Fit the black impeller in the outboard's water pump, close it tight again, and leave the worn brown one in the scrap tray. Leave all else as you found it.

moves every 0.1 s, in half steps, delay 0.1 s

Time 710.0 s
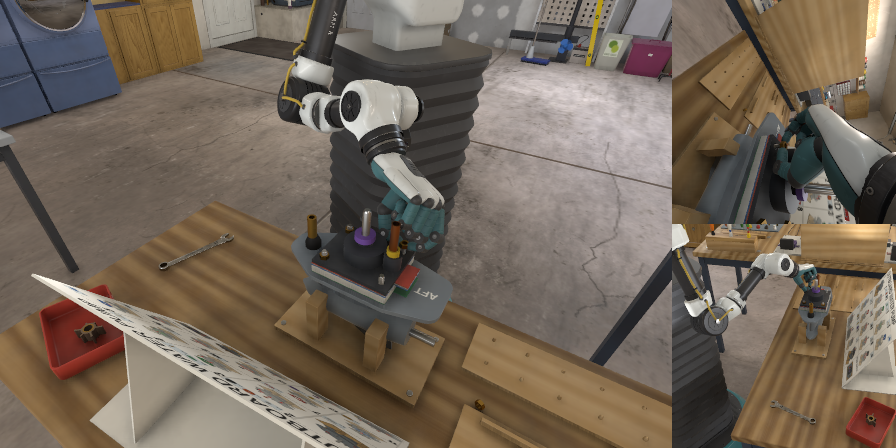C538 R524588352480586453579486441003t517532606i519556608m507545562r490543556l478542551e482570456

hold
hold
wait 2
R502500501
R502502501
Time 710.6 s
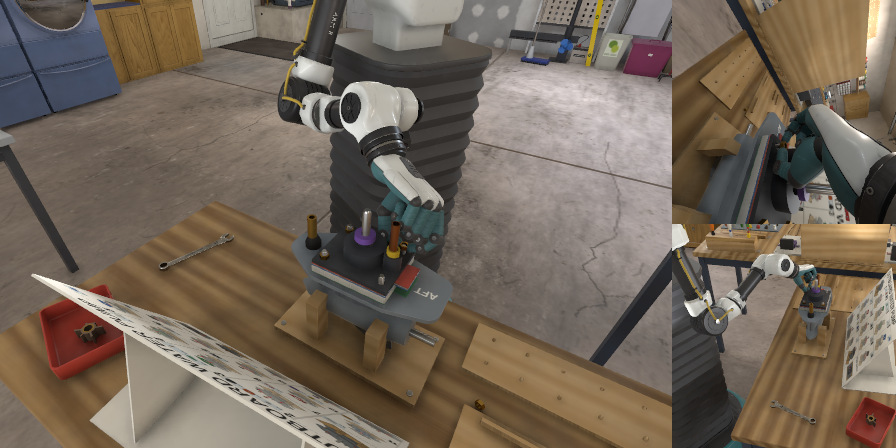C538 R524589352480586453579487441003t517532606i519556608m507545562r490543556l478542551e482570457

R502502501
hold
hold
Ri501496497
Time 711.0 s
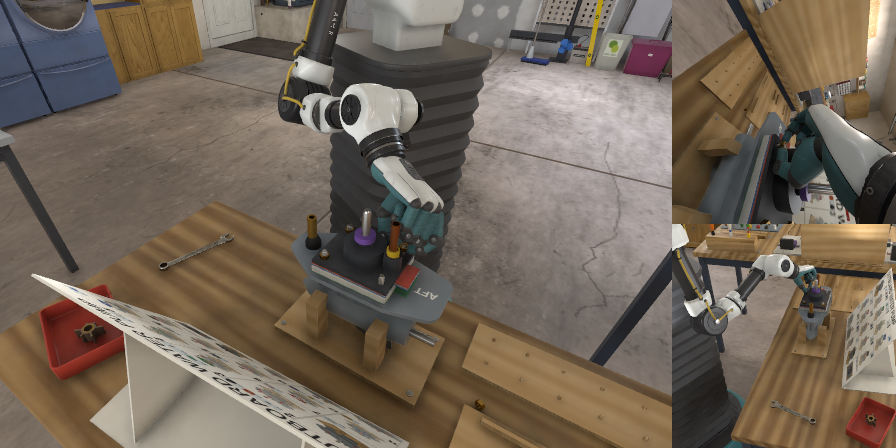C538 R524589352480586453579487441003t517532606i519556608m507545562r490543556l478542551e482570457

Rt500501500i500498499
Rt500499500i500501500
Rt500496500i500503500
R502498501t500495500i500504500
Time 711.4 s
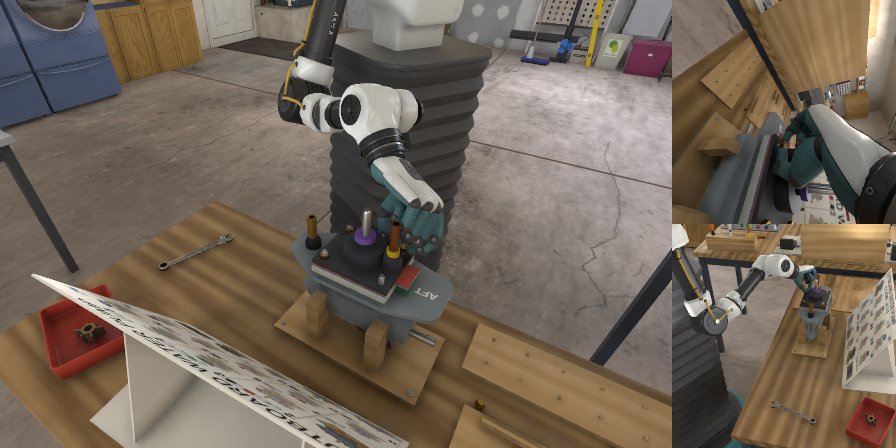C538 R524589352480586453579487441005t518531607i519557608m507545562r490543556l478542551e482570457

hold
Rt500501500i499505500m500499504r500498504l501498502
Rt500503500m500498507r500499503l500499503
R501498503499500504500m500498507r500498507l501498506
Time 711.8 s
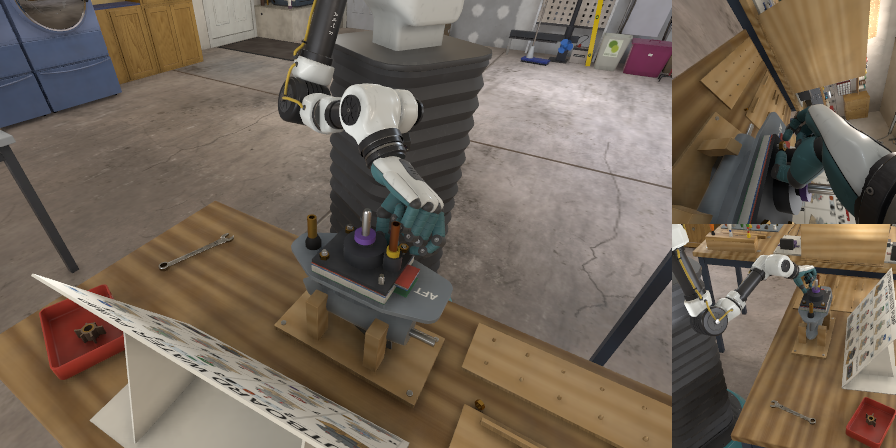C538 R524589352480586453579486441010t517528607i518562608m507545565r490542558l478541552e482570457

R503498503490498516500m500500506r500499504l500499504
R503498503481494530500m500500505r500500504
R504498506478492539500r500500502l500500502
R502496505479492537500r500500502
